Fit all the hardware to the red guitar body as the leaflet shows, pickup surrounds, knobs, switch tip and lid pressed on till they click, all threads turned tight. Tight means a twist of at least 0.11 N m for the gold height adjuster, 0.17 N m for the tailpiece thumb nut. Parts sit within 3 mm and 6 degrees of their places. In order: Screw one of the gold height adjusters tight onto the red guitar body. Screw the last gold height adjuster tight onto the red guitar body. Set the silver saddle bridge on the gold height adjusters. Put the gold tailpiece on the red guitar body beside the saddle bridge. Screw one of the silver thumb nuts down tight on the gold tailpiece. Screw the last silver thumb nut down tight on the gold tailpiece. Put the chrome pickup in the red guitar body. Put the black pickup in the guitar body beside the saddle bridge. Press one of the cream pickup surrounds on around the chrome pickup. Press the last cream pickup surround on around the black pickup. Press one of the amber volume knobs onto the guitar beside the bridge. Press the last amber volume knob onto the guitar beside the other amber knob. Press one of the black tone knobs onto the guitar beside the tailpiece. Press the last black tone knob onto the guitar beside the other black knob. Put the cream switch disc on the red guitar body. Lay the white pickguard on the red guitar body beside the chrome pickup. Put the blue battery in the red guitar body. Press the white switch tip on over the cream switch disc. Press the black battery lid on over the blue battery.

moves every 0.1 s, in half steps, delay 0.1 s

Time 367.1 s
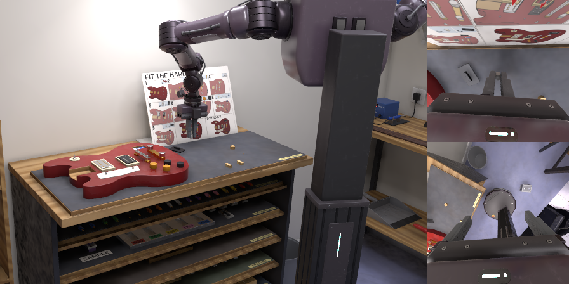C519 R629570727500600500594500467110e701494703 L487658741500600501585500552011e471555676

L438434448498458499500
L424460437498448499500
L419482431500446500500
L416496428500446500500
L416498431500446500500
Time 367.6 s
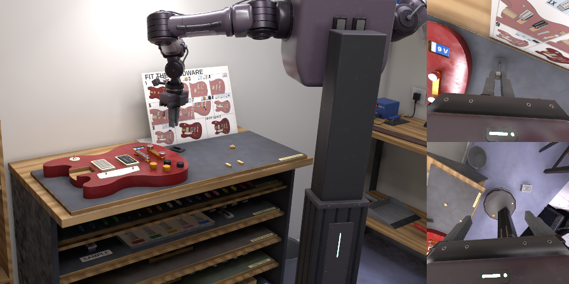C519 R629570727500600500594500467110e701494703 L466648724500600500552500585011e465548657

L415498430500446500500
L416498431500446500500
L417498429500446500500
L417498429500446500500
L415498430499446502500
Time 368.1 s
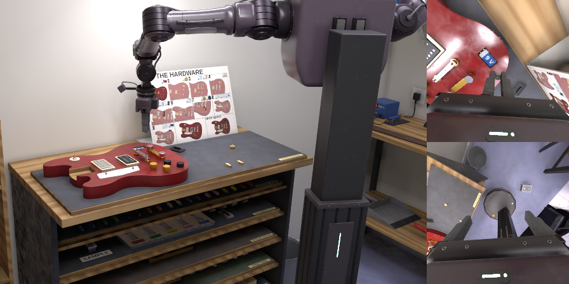C519 R629570727500600500594500467110e701494703 L443648705501600500503500600011e464543644

L415498430499446502500
L417498429501446503500
L417498429502446501500
L417498429500446500500
L416498431500448500500
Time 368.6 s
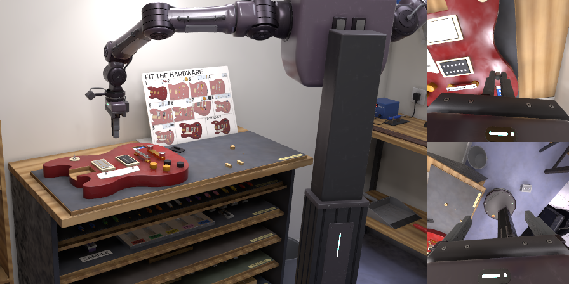C519 R629570727500600500594500467110e701494703 L418648686500600500452500588011e464542640

L416498431499448502500
L418498432499448502500
L432504440500458500500e501532552
L442512446500470500500e506540569
L450512459501482503500e511552573
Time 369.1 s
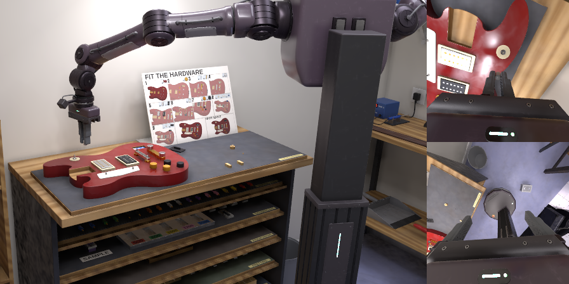C519 R629570727500600500594500467110e701494703 L398650669501600500420501560011e465550651

L468518476499492504500e516554554
L487518487e515544532
L498508492e507524514
Le502506504
L504498498500500500500
